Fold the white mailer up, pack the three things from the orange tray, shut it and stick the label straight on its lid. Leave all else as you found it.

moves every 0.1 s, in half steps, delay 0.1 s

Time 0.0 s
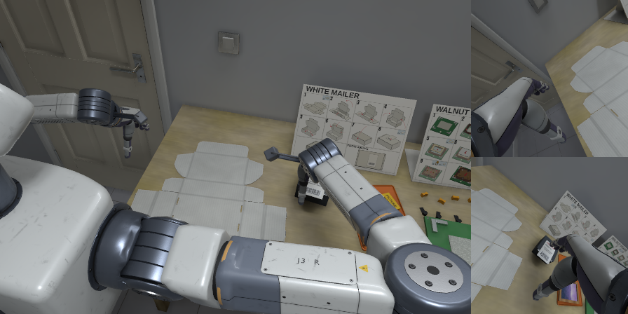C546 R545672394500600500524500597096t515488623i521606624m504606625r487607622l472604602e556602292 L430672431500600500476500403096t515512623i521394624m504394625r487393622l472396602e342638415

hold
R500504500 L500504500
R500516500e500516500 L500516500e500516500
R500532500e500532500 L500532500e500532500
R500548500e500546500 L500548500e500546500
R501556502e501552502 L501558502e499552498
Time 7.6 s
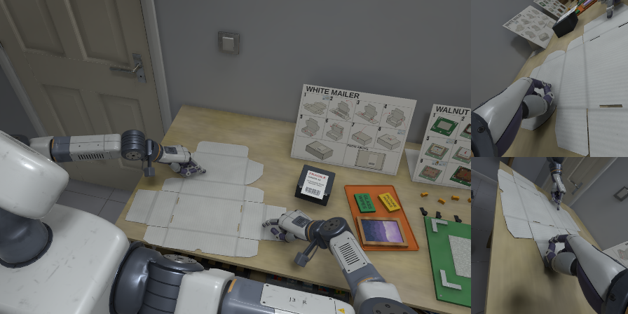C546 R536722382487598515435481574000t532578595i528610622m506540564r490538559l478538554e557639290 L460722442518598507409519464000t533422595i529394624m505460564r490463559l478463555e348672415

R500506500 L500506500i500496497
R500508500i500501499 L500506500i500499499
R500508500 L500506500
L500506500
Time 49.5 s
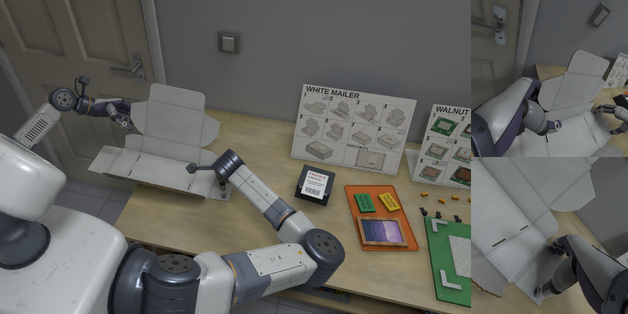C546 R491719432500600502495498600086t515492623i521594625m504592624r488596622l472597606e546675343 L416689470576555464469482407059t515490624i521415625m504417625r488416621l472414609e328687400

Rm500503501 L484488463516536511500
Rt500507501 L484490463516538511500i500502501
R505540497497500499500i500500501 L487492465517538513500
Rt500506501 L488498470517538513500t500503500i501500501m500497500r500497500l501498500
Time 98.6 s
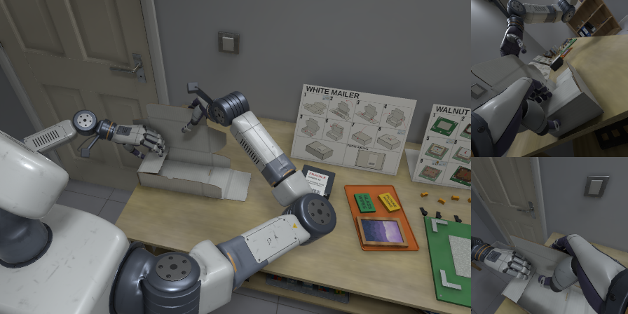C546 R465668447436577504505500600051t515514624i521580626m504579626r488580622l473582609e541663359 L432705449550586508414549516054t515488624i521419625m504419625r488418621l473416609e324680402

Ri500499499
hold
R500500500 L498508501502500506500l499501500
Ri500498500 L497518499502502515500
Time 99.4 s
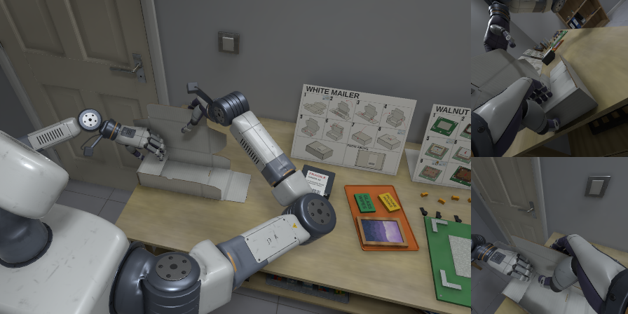C546 R464668447436577503505500600050t515514624i521579625m504579626r488580622l473582609e541663359 L432710449533594510407531519048t515483624i521420626m504421625r488423621l473421609e327675406

L501512502506500527500t500496500r500505500l500505500
L501512502505500523500r500505500l500505500
L501512502503500519500t500497500r500505500l499505500e515478516
L499514503502500518500t500497500r500499500l499503500
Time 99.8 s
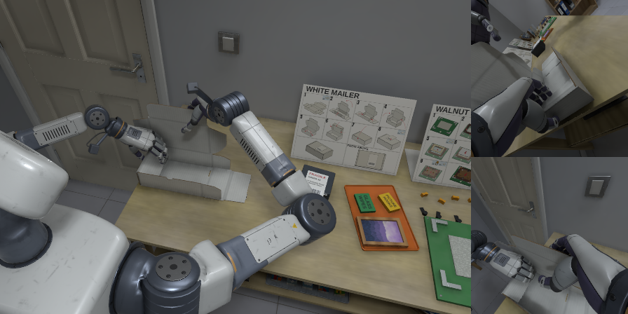C546 R464668447436577503505500600050t515514624i521579625m504579626r488580622l473582609e541663359 L432711449518597514403516520047t515480624i521416626m504418625r488428621l473427609e330670410

L498514504504500517500t500499500i500501500r500495500l499494500
L496514505505500516500t501496500i500504500m500502500
L496514505506500513500t501495499i500505500m500503500
L497514502508500512500r500501500l500499500
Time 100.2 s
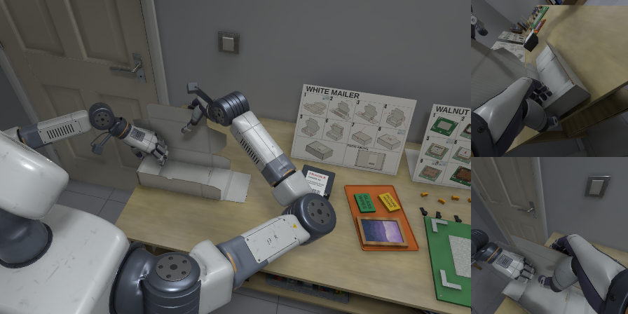C546 R464668447436577503505500600050t515514624i521579625m504579626r488580622l473582609e541663359 L431713450510598517402506520044t515477624i521417626m504419625r488423621l473422609e331668411

L497512502506500510500t500496499i499504500m500503500r500501500l500502500
Ri499499501 Lt500497500i499503500
Lt500497500i500503500m500502500l500502500
Li500503500m500502500l500502500
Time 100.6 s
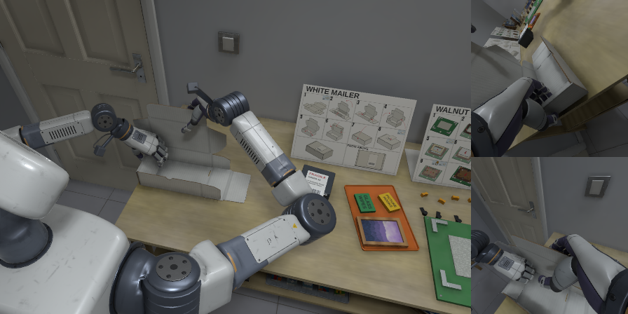C546 R464668447436577503505500600050t515514624i521579626m504579626r488580622l473582609e541663359 L430715450505598520402500520035t516472623i521422625m504422625r488424621l473423609e332667412

Ri500499500 Lt500497500i500503500m500503500l500502500
Li500503500l500502500
Lt500496499i500503499l500502500
Ri500500499 Lt500494499i500504500m500503500r500501500l500502500
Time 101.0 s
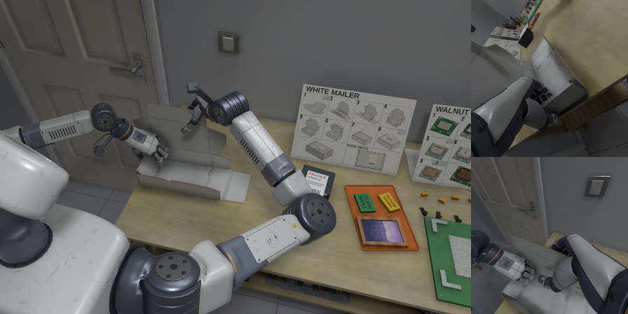C546 R464668447436577503505500600050t515514624i521579626m504579626r488580622l473582609e541663359 L430715450505598520402500520032t516471624i521423626m504424625r488424621l473425609e332667412

Lt500493498i500505499l500502500
Lt500492498m500503499
Lt501491498i500506499m500504499r500501500l500502500
Lt501491498
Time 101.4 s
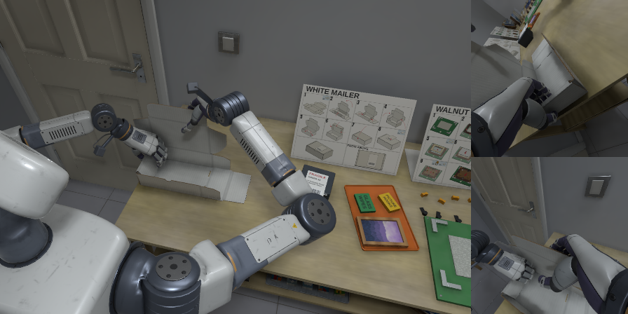C546 R464668447436577503505500600050t515514624i521579625m504579626r488580622l473582609e541663359 L430715450504598520402500520028t515469623i521425625m504426625r488425621l473427609e332667412

Lt501490497i499506499r500502500
Lt501490497i499507499m500504499l500501500
Lt501495499i500505500l500501500
Lr500501500
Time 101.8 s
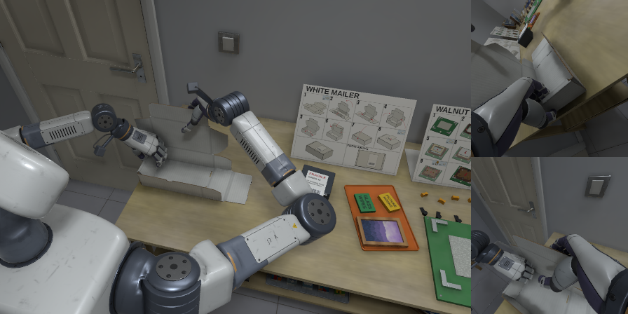C546 R464668447436577503505500600050t515514624i521579625m504579626r488580622l473582609e541663359 L430715450504598520402500520021t515464622i521428625m504428625r488427621l473428609e332667412

Li500504499m500503499l499502500
L500498500499500498500t501493498i500506499m501504500r500501500
Ri500500501 L498498501496504490500t502486495i499509498m501505499r500502500
L496498500494508480500t502484494r500502500
L494496502494510475500t502484494i499509498m500506498r500502500l500502500
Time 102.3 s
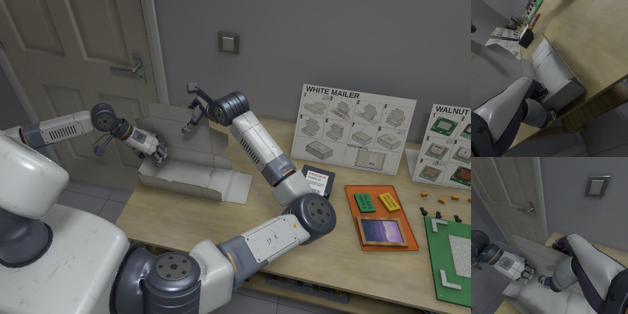C546 R464668447436577503505500600050t515514624i521579625m504579626r488580622l473582609e541663359 L430715450507598519402502521017t516463622i521431625m504431625r488428621l473430609e332668411

Ri501500500 L495496503494512475500i500510497m500506498r500503500l500504500
L498496504494512475500i500511497m500507498
L497498502494510475500t501490496i500512497m500507498r500503500l500503500
L497498502495506484500t501489496i500512497m500507498r500503499
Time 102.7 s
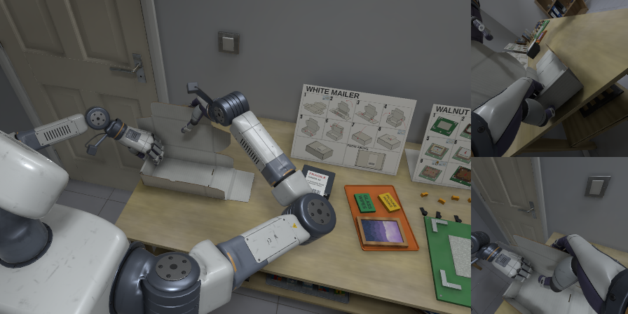C546 R464668447436577503505500600050t515514624i521580626m504579626r488580622l473582609e541663359 L430714450524596514406519529008t516456620i521433625m504433624r488431621l473433609e329673408

Ri499499500 Lt501487495i500513496r500503499
Lt501487495i500512496m500507498r500503500l500503500
Lt501486495i499513496
Lt501486494m500507498r500502500l501503499
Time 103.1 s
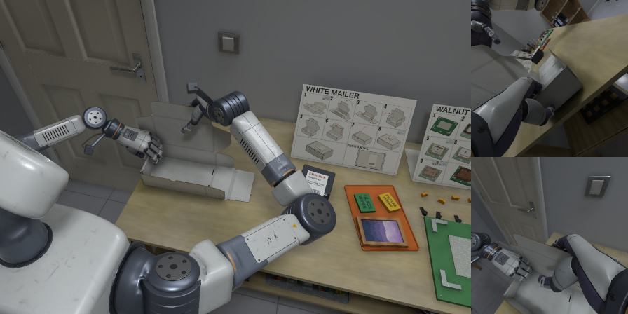C546 R464668447436577503505500600050t515514624i521580626m504579626r488580622l473582609e541663359 L430714451531595511408526531003t517454620i521435624m504436624r488435621l473434609e329675407

Ri500499499 Lt501485494i499513496m500507498r500503499l501504499
Li500514495m500508497
R519498507 L501502497509498499500t501488495i500512496m500507497r500502500l500502500
R548494517 L501506497523496502500t501491497i500510497m500505498r500501500
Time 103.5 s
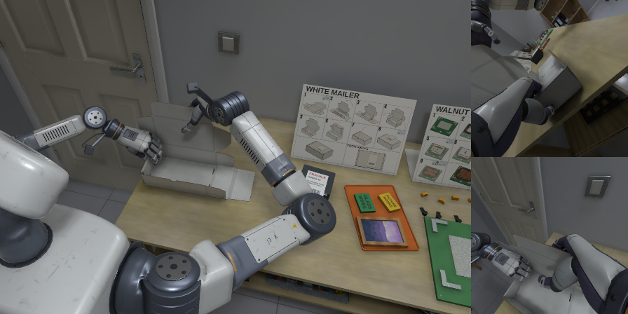C546 R464668447436577503505500600050t515514624i521579625m504579626r488580622l473582609e541663359 L430714450530595511408526531002t516454621i521436625m504437624r488436621l473435609e329675407

R577490513 L500508496533496503500t500493497i499509497e472488489
R592486496t500499501i500501501m500501500r500501500l500501500 L500508496538496504500t500494498m501504498
R592492473501498497500t500495501i500505501m500505500r500505500l500502500 L500508496540496503500t499495498i500508497
R576502452505494492500t500495500i500505500l500502500 L500508496540496503500m501505498l499500500
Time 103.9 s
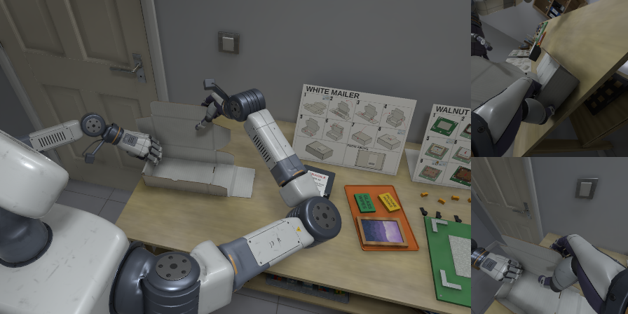C546 R479666448436577503505500600051t515514624i521580625m504580626r488580622l473583609e546662352 L430715451528590533407516533003t517454621i520436625m504437625r488437621l473436609e324673405

R558518435508490486500l500502500 L498512497537496502500t499495498i500508498m500505498
R545530422509486480500i500501500l500502500 L498512497538494504500i500507498
R536540418509484477500l500502500 L501514497537494502500i500506499m500504498
R533548425509482477500l500502500 L501516497535496504500t500495498
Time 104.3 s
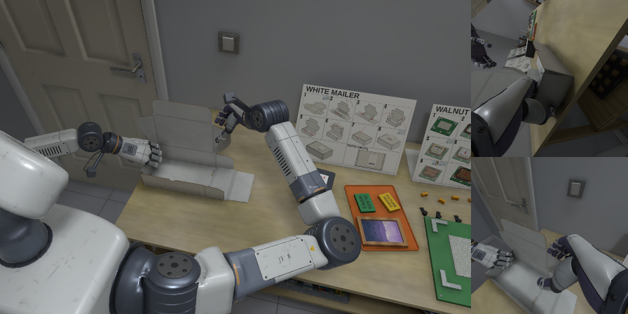C546 R490669437442582503499495600060t515509624i521584625m504584626r488585622l473585609e551662341 L430716451525581553406507533003t516456622i521437624m504437625r488437621l472436609e321673403

R532560442508488483500 L499516498529498501500
R531574464 L498518501522498498500
R530588483503502501500e509506447 L497520502517500496500
R528598499502506503500 L497524502518500498500t501490497m500502500
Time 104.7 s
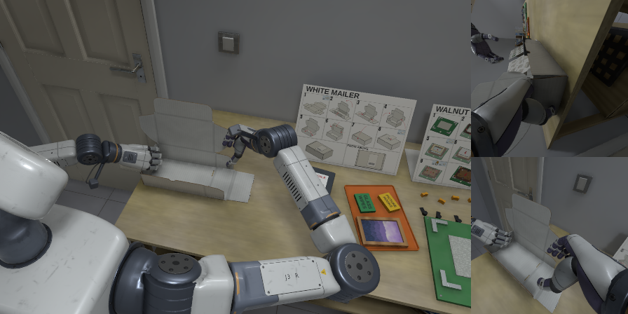C546 R496680425452588504490490599060t515509624i521585626m504584626r488585622l473587609e556662326 L430716451524569568405502532004t516457622i522438624m504438624r488437621l472436609e319677400

R528602506502508503500 L497530502519500497500
R527604509502506503500 L497534502522500498500
R521582508501506502500 L495536503521500499500t500490496m500503499
R513544506501504502500
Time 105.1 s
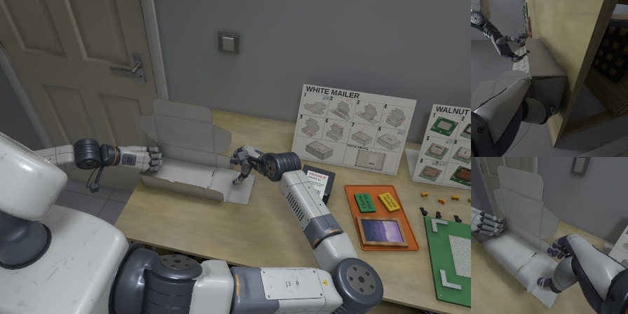C546 R502699424450586507494488599060t515509624i521585626m504584625r488585622l473587609e556665320 L430715450527563573405503532004t517456622i522438625m504437625r488437621l472436609e318679398

L494540506
hold
hold
hold
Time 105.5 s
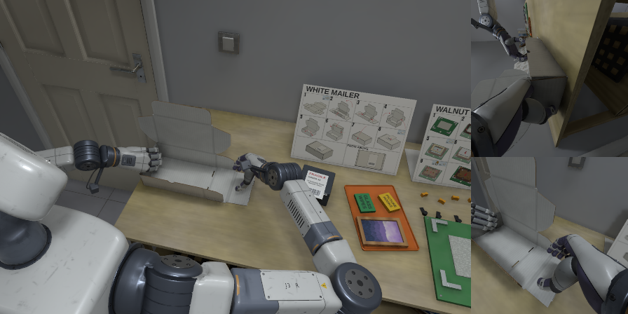C546 R503705425450586509496487599060t515509624i521585626m504584626r488585622l473587609e556667319 L430715450527562573405503532003t516456622i522437625m504437625r488437621l472436609e318679398

hold
R500502507
hold
R500504507
hold
